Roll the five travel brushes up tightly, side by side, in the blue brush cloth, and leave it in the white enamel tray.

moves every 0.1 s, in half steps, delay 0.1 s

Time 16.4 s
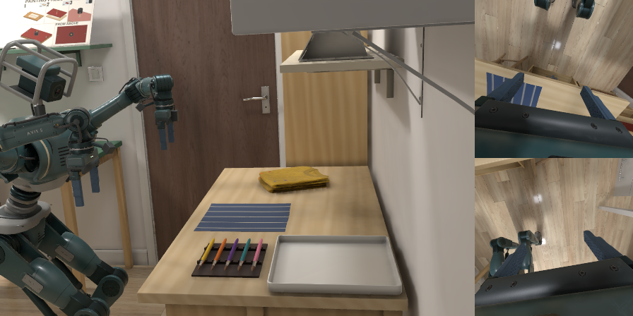C513 R392605595499600500491500400110e319564585 L433594705501600500509500600110e400551771

hold
B503499499
B511495498
B521490496
B533484495
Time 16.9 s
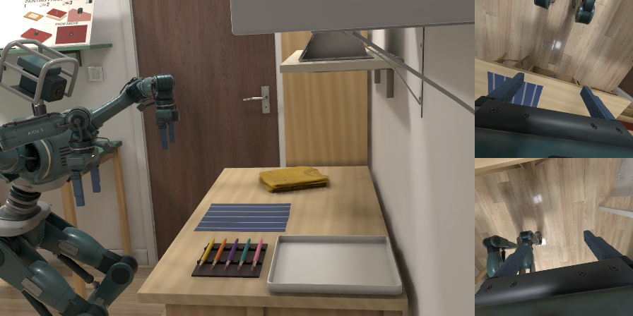C513 R393605593500600500491500400110e320564584 L436593704501600500509500600110e401551770

B542480493
B550476491
B555474490
B560472489
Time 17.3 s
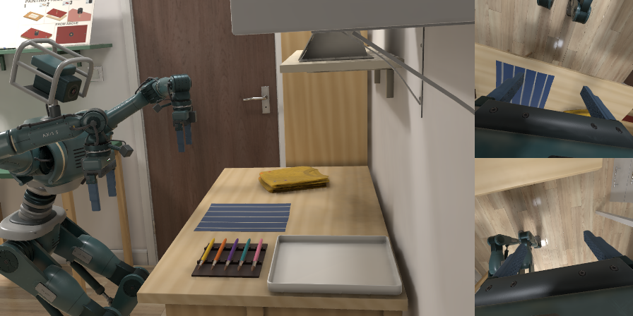C513 R408605581499600500488500401110e333565575 L453594691501600500511500599110e418551759

B561471489
B561471489
B558472490
B554474490
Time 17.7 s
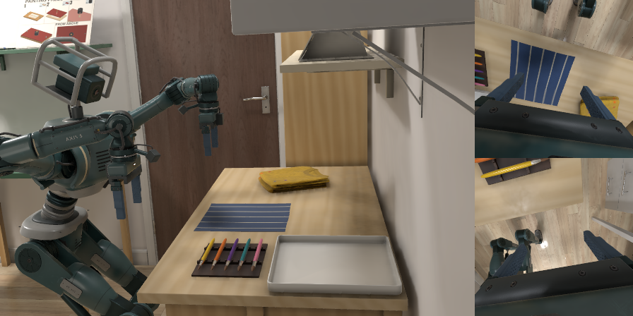C513 R428606564499600500485500401110e353564560 L476594671501600500514499599110e443551741

B549477491
B541481492
B530485495
B521490496
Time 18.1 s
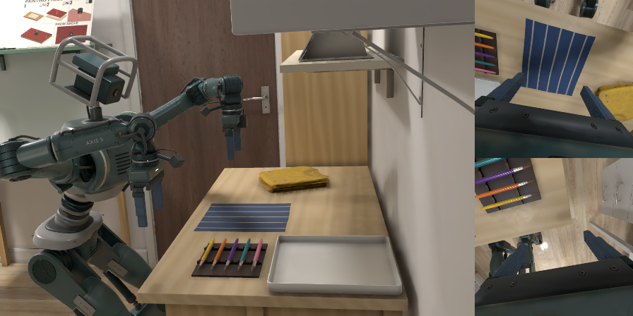C513 R444606549499600500483500401110e370564545 L495594656500600500517499599110e466551724

hold
hold
hold
hold
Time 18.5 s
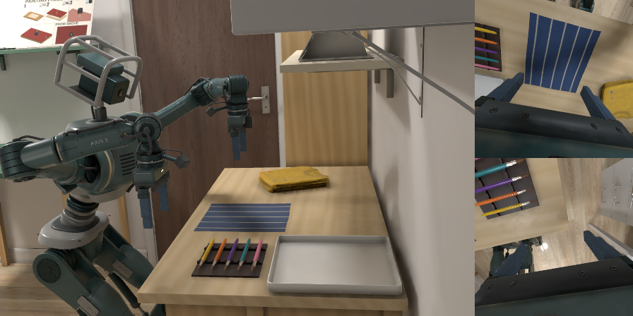C513 R445605548499600500482500402110e372564544 L496594654501600500517500598110e469551722

hold
hold
hold
R485516487500476500460e486522495 L494504525498478504460
R471532475500454500460e472538493 L486506548495458506460
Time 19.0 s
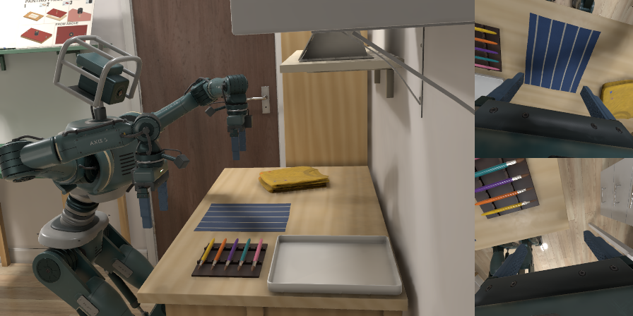C513 R445606547499600500484500401110e371566544 L496594654501600500516500599110e469551724

R468544474500450500460e467548493 L482506562495456506460
R474546479500458500460 L483506561496464505460
R477552483500460500460 L483508561498466507460
R495552504498456501460 L482512572496462508460
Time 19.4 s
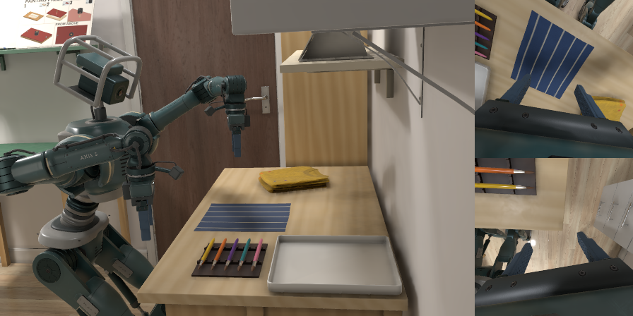C513 R440613543500600500514500401083e366573543 L493595665497600497489503599080e468550736

R523554533498448501460 L478514587496454508460
R546548553500444500460 L478516593496452508468
R552530556500448500468e586644484 L477516585496454508500e467510595
R554516557500452500500e596630497 L479516581495456506500e462510589
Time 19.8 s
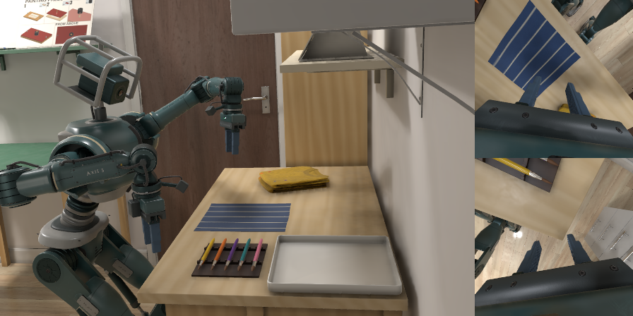C513 R443624548499600500549500413047e370582541 L489598682494599492459505591044e465552755

R565510566499448498500e602582508 L478518587493454508500e455520592
R569510571500442500500e595542513 L477524595494450509500e449530594
R570510572500440500500e591518514 L476530597496448511500e442538595
R568514569500440500500e583502517 L477534595494446509500
